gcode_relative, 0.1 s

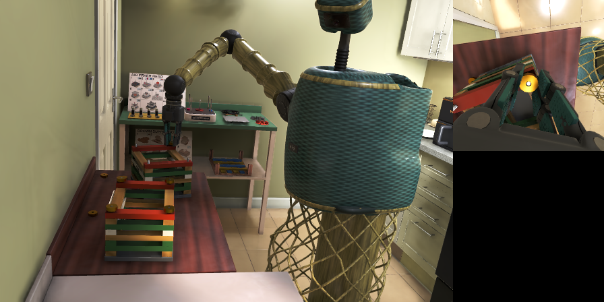R 531 -407 165, 0 0 -100, -79 61 0, 25. Base. Camera 990 1165 626, -40 -87 -29, -92 39 9

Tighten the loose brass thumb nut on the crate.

G91 G1 X-0.4 Y0.8 Z-0.6 A0.0 B0.0 C-1.4 S0.0
